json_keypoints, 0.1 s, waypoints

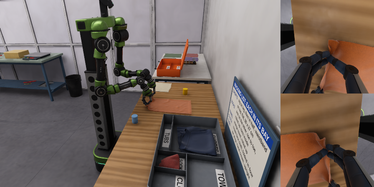R 377 -74 51, -9 10 -99, -99 8 10, 0, tips 0 -7 146, 12 5 147, -12 6 147. L 382 88 51, -9 -9 -99, 99 7 -10, 0, tips 0 7 146, 12 -2 145, -12 -3 147. Base. Camera 684 -1526 849, -22 88 -42, 97 22 -5
{"right": {"points": [387.6, -85.7, 169.4, 386.5, -74.5, 49.5, 366.7, -73.0, 51.5], "thumb": [0.0, -7.0, 145.5], "index": [11.5, 4.8, 147.0], "middle": [-11.5, 5.5, 147.3]}, "left": {"points": [392.8, 98.7, 169.5, 391.8, 88.3, 49.6, 371.9, 86.9, 51.5], "thumb": [0.0, 6.9, 145.5], "index": [11.5, -1.9, 145.2], "middle": [-11.5, -3.2, 147.3]}, "base": [0.0, 0.0, 0.000]}

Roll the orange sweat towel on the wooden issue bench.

{"right": {"points": [446.4, -87.4, 172.5, 414.8, -74.8, 57.0, 396.1, -73.3, 64.0], "thumb": [0.0, 18.7, 130.5], "index": [11.5, -16.1, 135.8], "middle": [-11.5, -15.9, 135.8]}, "left": {"points": [451.1, 101.4, 172.8, 419.9, 88.5, 57.1, 400.7, 87.2, 64.3], "thumb": [0.0, -18.4, 130.5], "index": [11.5, 14.4, 136.4], "middle": [-11.5, 18.3, 135.7]}, "base": [0.5, 0.3, 0.000]}
